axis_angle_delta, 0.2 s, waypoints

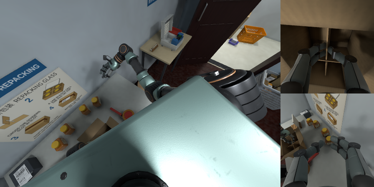R 594 -37 360, 12 82 -57, 97 -21 -10, 16, tips 0 -17 145, 12 16 147, -12 16 147. L 234 242 77, -2 -20 -98, 94 34 -9, 0, tips 0 9 146, 12 -8 146, -12 -8 146. Base. Camera 105 -33 902, 37 -24 -90, -54 -84 0

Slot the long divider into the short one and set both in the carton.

right position: 0.0 0.1 0.0; gripper: 1.6; thumb: 0.0 0.0 0.0; index: 0.0 0.0 0.0; middle: 0.0 0.0 0.0
left position: 0.0 0.1 0.1; rotation: 0.36 -0.29 0.89 0.6; gripper: 1.4; thumb: 0.0 0.9 0.0; index: 0.0 -0.8 0.0; middle: 0.0 -0.8 0.0
base: 0.1 -0.1 0.0
